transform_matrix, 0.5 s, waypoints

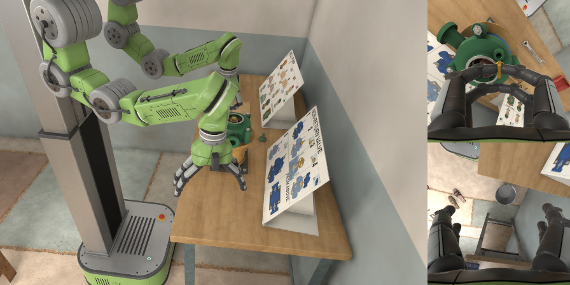R 445 -361 307, 0 -1 -100, 96 28 0, 126, tips 18 -82 142, 18 82 142, -18 82 142, -18 -82 142. L 462 104 247, 6 5 -100, -69 73 0, 1, tips 19 9 130, 18 -8 130, -18 -6 129, -18 5 129. Base. Camera 483 -854 836, -5 78 -62, 99 11 5
right matrix: -0.276 0.961 -0.002 0.445 0.961 0.276 -0.010 -0.361 -0.009 -0.004 -1.000 0.307; gripper: 0.126; thumb: 0.018 -0.082 0.142; index: 0.018 0.082 0.142; middle: -0.018 0.082 0.142; ring: -0.018 -0.082 0.142
left matrix: -0.724 -0.688 0.060 0.462 -0.685 0.726 0.055 0.104 -0.081 -0.002 -0.997 0.247; gripper: 0.001; thumb: 0.019 0.009 0.130; index: 0.018 -0.008 0.130; middle: -0.018 -0.006 0.129; ring: -0.018 0.005 0.129
base: 0.000 0.000 0.000

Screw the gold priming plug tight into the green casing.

right matrix: -0.276 0.961 -0.002 0.446 0.961 0.276 -0.011 -0.360 -0.010 -0.005 -1.000 0.307; thumb: 0.018 -0.083 0.141
left matrix: -0.712 -0.700 0.054 0.459 -0.699 0.714 0.049 0.102 -0.073 -0.003 -0.997 0.246; gripper: 0.000; thumb: 0.019 0.003 0.127; index: 0.018 0.002 0.125; middle: -0.018 0.002 0.125; ring: -0.018 -0.004 0.124
